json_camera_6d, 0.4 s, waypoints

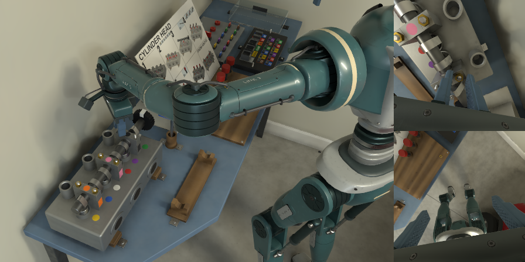R 404 -398 1158, -7 69 72, 88 -29 37, 110. L -211 -9 1066, -7 69 72, -44 -67 60, 23. Base. Camera 942, 7 -69 -72
{"right": {"position": [0.404, -0.398, 1.158], "rotation": [-0.466, -0.659, 0.590, 0.882, -0.290, 0.372], "gripper": 0.110}, "left": {"position": [-0.211, -0.009, 1.066], "rotation": [-0.897, 0.271, -0.350, -0.437, -0.668, 0.603], "gripper": 0.023}, "base": [0.000, 0.000, 0.000]}

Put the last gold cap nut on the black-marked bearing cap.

{"right": {"position": [0.404, -0.398, 1.158], "rotation": [-0.466, -0.659, 0.590, 0.881, -0.290, 0.373], "gripper": 0.110}, "left": {"position": [-0.200, -0.035, 1.050], "rotation": [-0.883, 0.291, -0.368, -0.464, -0.659, 0.592], "gripper": 0.023}, "base": [0.000, 0.000, 0.000]}
